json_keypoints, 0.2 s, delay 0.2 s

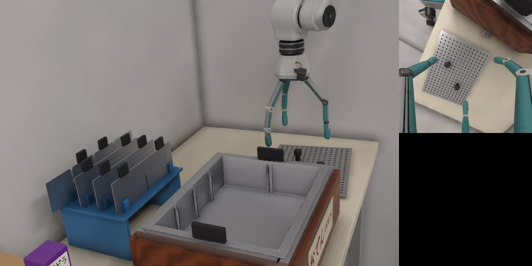R 277 -492 892, -1 0 -100, 91 -41 -1, 153, tips 0 -83 200, 72 42 200, -72 41 200. Base. Camera 456 583 1325, 5 -93 -36, -100 -2 -9
{"arm": {"points": [278.2, -492.2, 1012.5, 198.5, -456.8, 892.9, 356.3, -527.8, 892.0], "thumb": [0.0, -83.0, 199.7], "index": [71.8, 41.6, 199.8], "middle": [-71.6, 41.5, 199.8]}, "base": [0.0, 0.0, 0.000]}

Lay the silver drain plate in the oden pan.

{"arm": {"points": [261.4, -523.9, 950.8, 188.9, -475.7, 831.0, 333.4, -571.7, 830.6], "thumb": [0.0, -83.2, 199.7], "index": [72.0, 41.8, 199.7], "middle": [-71.9, 41.3, 199.7]}, "base": [-0.1, 0.0, 0.000]}
